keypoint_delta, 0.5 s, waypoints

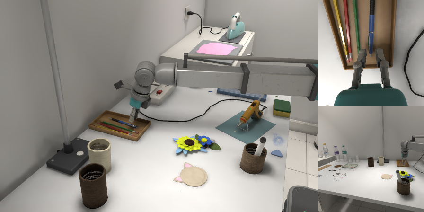R -84 566 919, -24 97 10, 41 1 91, 17. Camera 612, 1 49 87, 100 -2 0

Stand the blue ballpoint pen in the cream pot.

R511497492478494511486494517
